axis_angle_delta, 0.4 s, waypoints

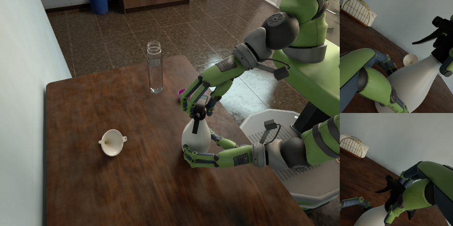R 707 96 927, 30 -2 -96, 95 -3 30, 41, tips 15 13 147, 23 68 143, 6 70 143. L 703 105 809, 32 -87 -37, -94 -34 0, 84, tips 15 8 145, 23 -91 144, 6 -91 144. Camera 924 433 1345, -24 -63 -73, -93 36 0

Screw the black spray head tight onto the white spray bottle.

right position: 0.0 -0.4 -0.2; rotation: 0.01 0.01 1.00 48.7; gripper: 4.2; thumb: 0.0 -0.1 -0.1; index: 0.0 0.2 0.0; middle: 0.0 0.0 0.0
left position: 0.1 0.0 -0.1; rotation: -0.07 0.99 0.14 0.2; gripper: 6.9; thumb: 0.1 -1.7 0.4; index: -0.1 1.2 0.0; middle: 0.0 1.0 -0.1
